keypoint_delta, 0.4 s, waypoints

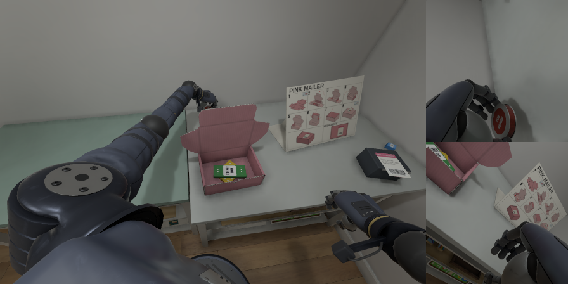R 350 477 153, 25 96 10, -7 -9 99, 29, tips 15 25 124, 21 69 125, 4 69 125, -12 70 121, -27 72 109. L -30 562 769, -13 91 39, -93 3 -37, 48, tips 14 -16 124, 21 -80 125, 4 -78 125, -12 -71 121, -27 -73 109. Base. Head 36 48. Camera 1424, 0 74 67, 100 0 0

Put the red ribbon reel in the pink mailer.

R500499500501500497500499506t500500500i500500500m500500500r500501500l500500500 L434427408516501504489502492t502470492i500520496m500513497r500500500l500500500 B500500500
